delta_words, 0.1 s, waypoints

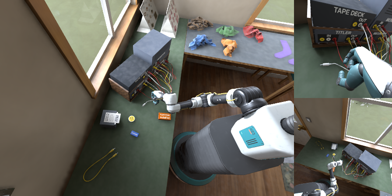R 79 952 498, -31 95 -10, -28 1 96, 12, tips 18 28 107, 18 66 108, 6 43 74, -10 40 66, -22 39 59. Base. Camera 1054, 3 88 48, 100 -3 0

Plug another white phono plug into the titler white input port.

R left 12 down 7 away 6 tipaway 1 ccw 11 open 1t499499500i500500501m500500500r500500500l500500499 B500500500
